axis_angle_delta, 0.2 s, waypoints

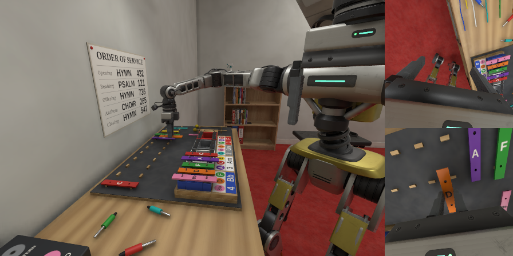R 387 -525 74, 1 0 -100, -68 -73 0, 23. L 436 140 284, 0 0 -100, 26 -97 0, 110. Base. Camera 732 220 351, -51 -81 -29, -84 54 -3

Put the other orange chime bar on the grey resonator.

right position: -5.4 8.2 3.0; rotation: 0.07 0.50 -0.87 0.6; gripper: 0.0
left position: 0.0 0.0 0.0; rotation: 0.10 -0.17 -0.98 0.3
base: 0.0 0.0 0.0
